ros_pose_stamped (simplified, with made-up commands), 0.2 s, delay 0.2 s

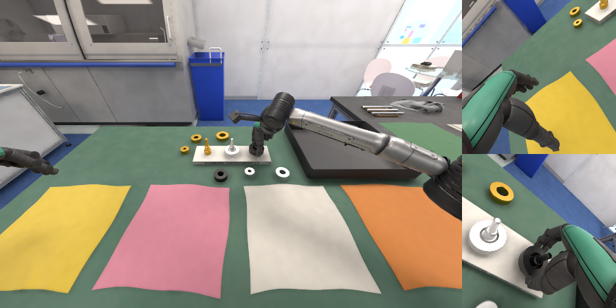R 630 -97 42, 0 0 -100, 100 -1 0, 48, tips 15 15 124, 24 79 126, 6 77 126, -10 42 56, -22 42 51. L 361 393 149, 0 0 -100, -100 0 0, 96, tips 15 12 123, 21 -106 124, 4 -106 125, -13 -107 122, -28 -104 102. Base. Head 0 28. Camera 191 0 395, 75 0 -66, 0 -100 0
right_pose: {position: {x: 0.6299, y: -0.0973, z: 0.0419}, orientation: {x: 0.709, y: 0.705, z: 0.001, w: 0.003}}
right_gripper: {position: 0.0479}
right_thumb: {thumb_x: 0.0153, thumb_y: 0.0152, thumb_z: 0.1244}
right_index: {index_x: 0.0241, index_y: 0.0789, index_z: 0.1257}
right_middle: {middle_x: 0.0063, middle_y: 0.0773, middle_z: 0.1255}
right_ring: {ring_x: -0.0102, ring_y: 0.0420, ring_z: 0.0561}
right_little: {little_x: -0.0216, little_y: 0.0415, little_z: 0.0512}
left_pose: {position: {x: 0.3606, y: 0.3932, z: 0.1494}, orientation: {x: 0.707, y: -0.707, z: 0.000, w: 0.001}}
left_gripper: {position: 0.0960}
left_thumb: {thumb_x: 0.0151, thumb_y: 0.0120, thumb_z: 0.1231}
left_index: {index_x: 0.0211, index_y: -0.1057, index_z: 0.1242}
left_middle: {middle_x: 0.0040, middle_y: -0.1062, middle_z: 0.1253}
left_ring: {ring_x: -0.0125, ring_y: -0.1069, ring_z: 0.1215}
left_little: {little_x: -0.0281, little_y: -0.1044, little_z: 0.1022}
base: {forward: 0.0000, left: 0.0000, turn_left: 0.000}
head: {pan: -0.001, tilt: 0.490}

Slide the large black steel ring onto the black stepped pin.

right_pose: {position: {x: 0.6299, y: -0.0971, z: 0.0339}, orientation: {x: 0.709, y: 0.705, z: 0.001, w: 0.003}}
right_gripper: {position: 0.0334}
right_thumb: {thumb_x: 0.0171, thumb_y: 0.0372, thumb_z: 0.1204}
right_index: {index_x: 0.0229, index_y: 0.0671, index_z: 0.1243}
right_middle: {middle_x: 0.0062, middle_y: 0.0665, middle_z: 0.1230}
right_ring: {ring_x: -0.0105, ring_y: 0.0422, ring_z: 0.0558}
right_little: {little_x: -0.0211, little_y: 0.0415, little_z: 0.0512}
left_pose: {position: {x: 0.3604, y: 0.3931, z: 0.1496}, orientation: {x: 0.707, y: -0.707, z: 0.000, w: 0.000}}
base: {forward: 0.0001, left: 0.0002, turn_left: 0.000}
